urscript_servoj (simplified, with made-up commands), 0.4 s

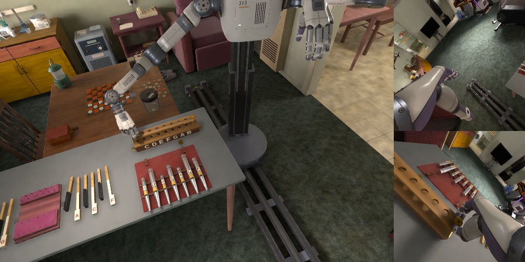R joints 15 53 4 38 89 -69 -88, 435 -649 914, 0 0 -100, 84 54 0, 18, tips 16 32 123, 24 64 124, 6 66 124, -10 40 64, -21 39 57. L joints 105 30 -72 97 72 -98 63, 572 87 1417, 0 0 -100, -100 0 0, 96, tips 15 12 123, 21 -106 124, 4 -106 125, -13 -107 122, -28 -104 102. Torso joints 897. Base. Camera 1266 -223 1816, -67 -7 -74, 1 100 -10
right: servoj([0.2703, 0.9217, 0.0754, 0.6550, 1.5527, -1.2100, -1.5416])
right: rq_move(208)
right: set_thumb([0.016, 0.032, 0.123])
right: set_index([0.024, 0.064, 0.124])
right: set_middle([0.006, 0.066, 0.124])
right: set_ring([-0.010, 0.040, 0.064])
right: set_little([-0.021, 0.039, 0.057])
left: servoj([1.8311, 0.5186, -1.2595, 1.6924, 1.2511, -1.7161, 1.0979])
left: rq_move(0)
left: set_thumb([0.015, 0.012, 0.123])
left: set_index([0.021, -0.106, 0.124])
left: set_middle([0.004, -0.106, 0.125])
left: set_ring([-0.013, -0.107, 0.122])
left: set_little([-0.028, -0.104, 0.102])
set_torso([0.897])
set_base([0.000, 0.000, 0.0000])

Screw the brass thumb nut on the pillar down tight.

right: servoj([-0.0675, 0.9328, 0.1679, 1.0427, 1.4403, -0.8321, -0.8253])
right: rq_move(248)
right: set_thumb([0.020, 0.069, 0.104])
right: set_index([0.021, 0.045, 0.117])
right: set_middle([0.005, 0.045, 0.115])
right: set_ring([-0.010, 0.040, 0.059])
right: set_little([-0.021, 0.040, 0.054])
left: servoj([1.8311, 0.5166, -1.2602, 1.6909, 1.2505, -1.7162, 1.0982])
